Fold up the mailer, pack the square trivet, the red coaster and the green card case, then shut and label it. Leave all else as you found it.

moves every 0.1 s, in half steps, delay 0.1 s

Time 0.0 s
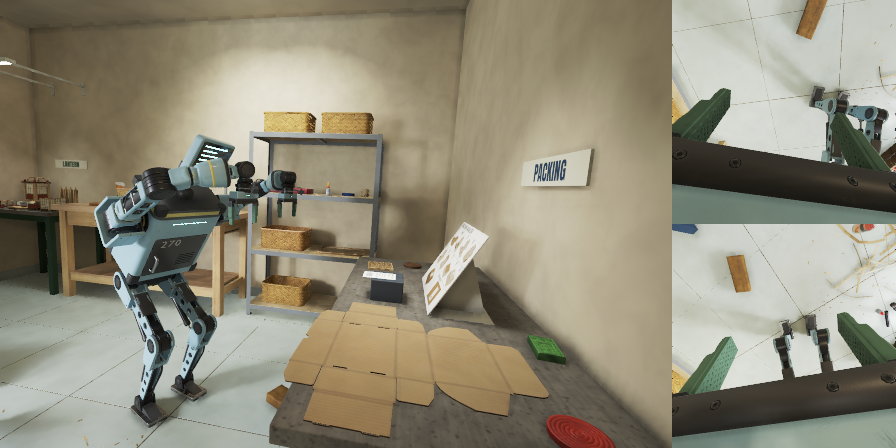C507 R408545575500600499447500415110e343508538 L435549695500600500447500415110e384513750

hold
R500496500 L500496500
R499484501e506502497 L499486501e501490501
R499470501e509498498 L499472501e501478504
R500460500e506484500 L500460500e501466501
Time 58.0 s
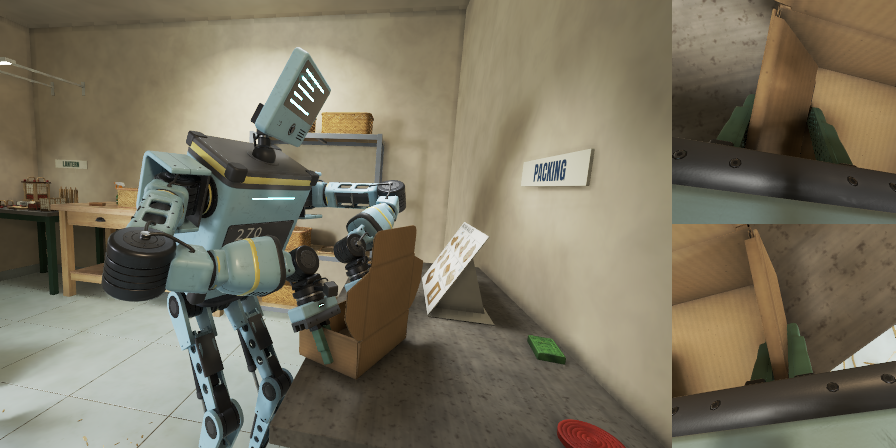C507 R503594408539587470439500421009e422536378 L534592451540586469440499420055e550509525

L515502516500500500490
L516502518500500500460
L512500513500500500464
L508500509
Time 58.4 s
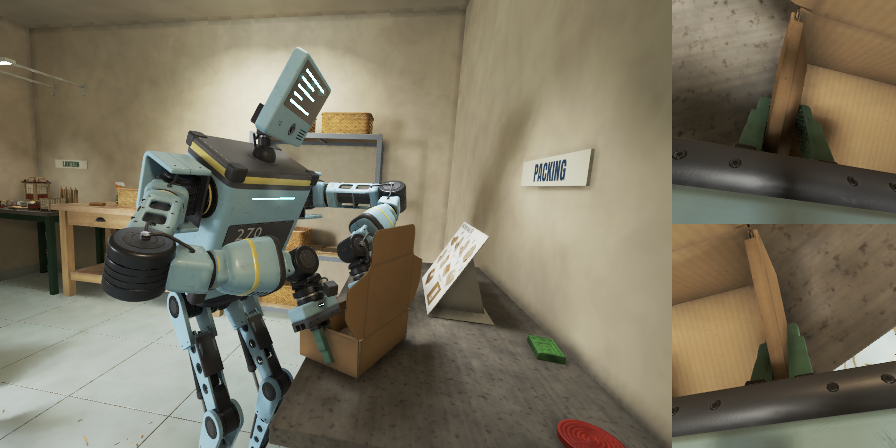C507 R504594409540587470439500420009e422537378 L537592454539587469440499420028e551509529

hold
hold
hold
hold
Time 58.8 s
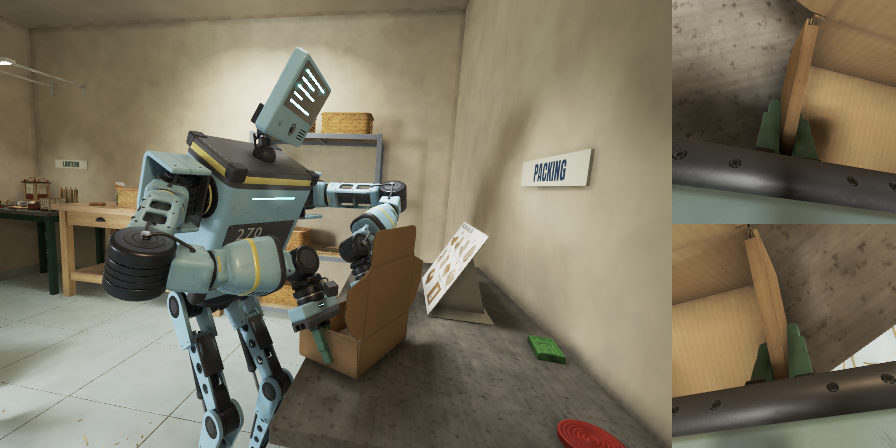C507 R503594408539587470439500421009e422536378 L538592455540586470440499420009e552509530

L499502499500500500497
L499506499
L499514499
L499524499500500500507
L499534499
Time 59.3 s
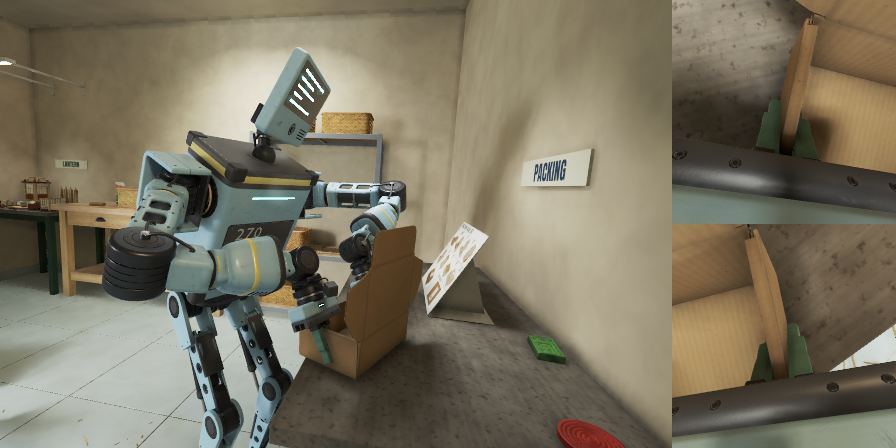C507 R503594408538588470439500421009e422536378 L538592455540587470440500420010e552509530

L497538500500500500507
L499540501e498520491
L499540501
L499540501497498497500
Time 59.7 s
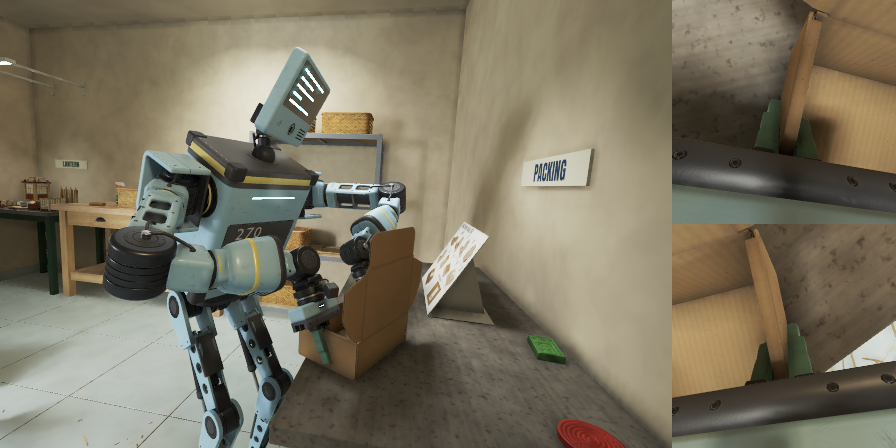C507 R503594408536589471438499421009e423536378 L538594455538588471440500420010e551510530

hold
hold
R506500497495498491507 L500532500
R506506497 L500524500
R506514497 L500514500
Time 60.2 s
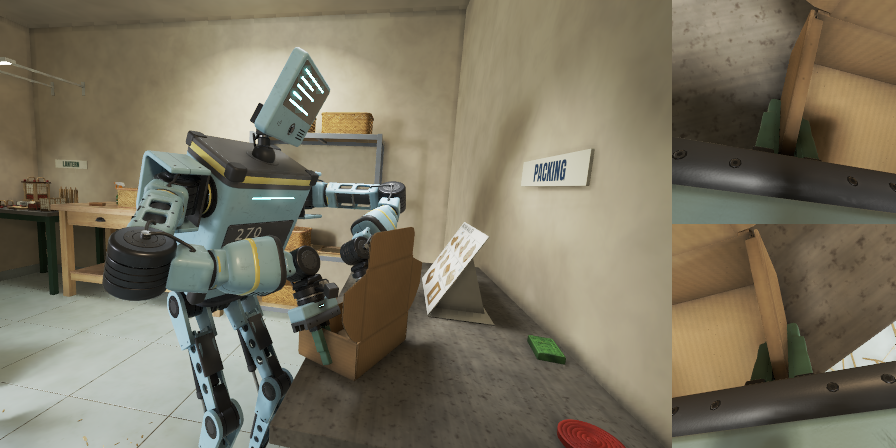C507 R503594408537588471438500421010e423536378 L538595455538588471440500420010e551510529

R504526499 L500506500
R504532499 L500502500
R503538497 L502500496
L502500496
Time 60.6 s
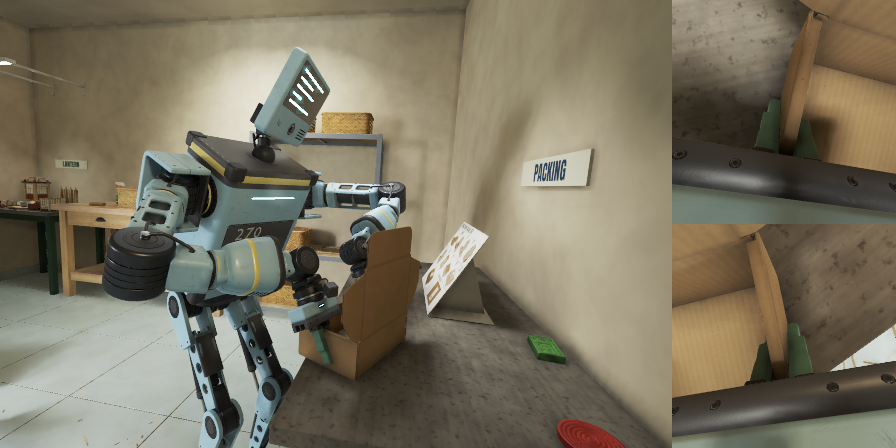C507 R503594408538587470439500421010e422537378 L538594455538588471440500420010e551510530

hold
hold
R501528499497500497520 L502502496497502497540
R500516497 L502498496497502497540
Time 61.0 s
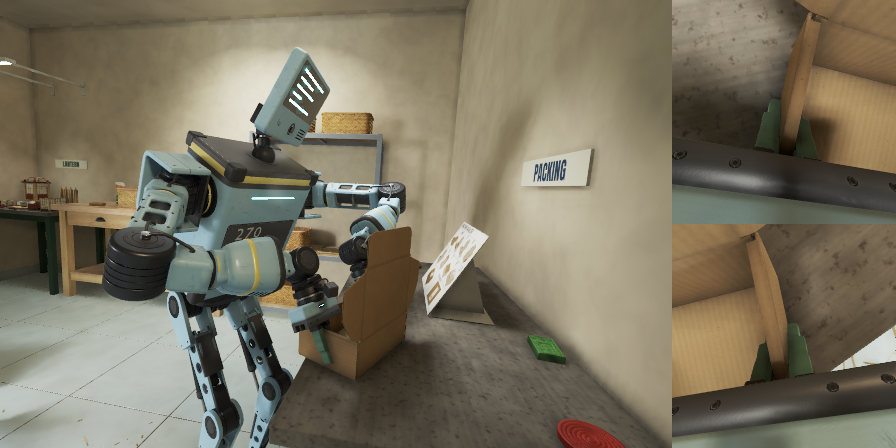C507 R503594409538587470439500420010e422537378 L538594455539587471440500420010e551510530

R500492497499500496500 L500486497499500499540
R497462497499500499500 L496468498500500500537e500474503
R490430504507500507500 L490440507505500509500e500452511
R480412513513498518500 L485418519513500518500e500438524
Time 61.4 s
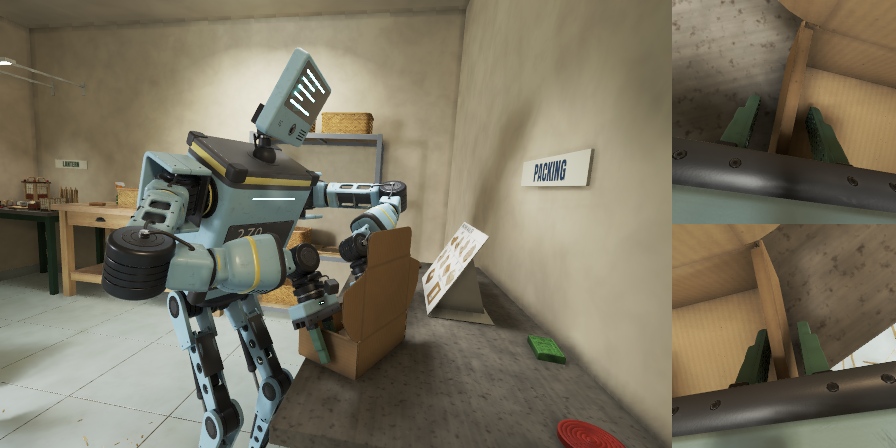C507 R503591408538588471440500420030e422535377 L537591455539587470440500420058e552508530

R473410524519496526500 L482410533517500525500e501438537
R473420538520492531500 L484418550520500528500e505448550
R475444561520486533500 L497442582517496525500
R478468580518478532500 L508468612512492519500
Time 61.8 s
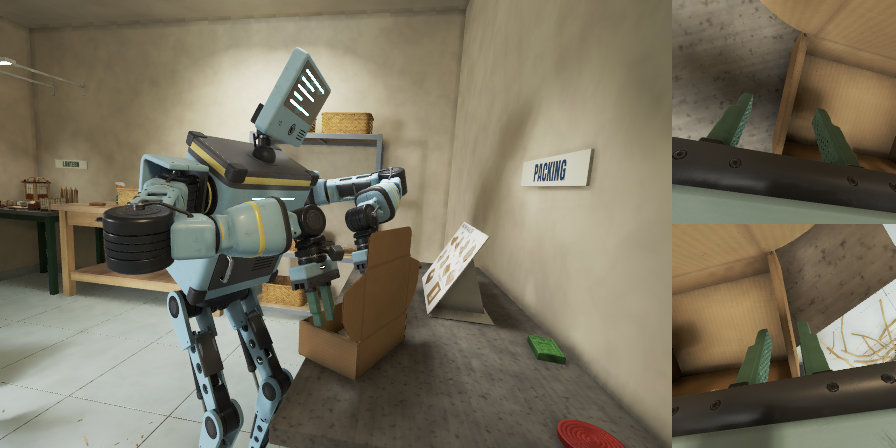C507 R498572414523596484442500418030e425524376 L534573462524595481440499420066e552495538

R481484586516476529500 L516486632509490516500e506496628
R483490573513478523500 L518492638509490513500e496498637
R488494546509486516500 L517494639509490513500
R493498522505492509500 L517494642509490513500
